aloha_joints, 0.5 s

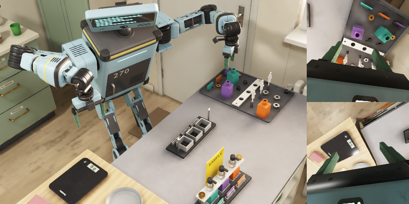R joints 9 125 25 116 123 -81 35, 402 -362 324, 0 0 -100, 0 100 0, 110. L joints 110 95 -75 118 -85 99 -131, 350 494 234, 0 0 -100, -44 90 0, 80. Torso joints 426. Base. Camera 1574 -738 1362, -67 40 -63, 55 83 -6
[1.921, 1.653, -1.301, 2.053, -1.478, 1.736, -2.281, 0.73, 0.155, 2.178, 0.432, 2.019, 2.139, -1.408, 0.618, 1.00, 0.426, 0.000, 0.000, 0.000]

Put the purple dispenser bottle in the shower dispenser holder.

[1.811, 1.666, -1.382, 2.070, -1.557, 1.563, -2.284, 0.62, 0.155, 2.178, 0.432, 2.019, 2.139, -1.408, 0.618, 1.00, 0.426, 0.000, 0.000, 0.000]
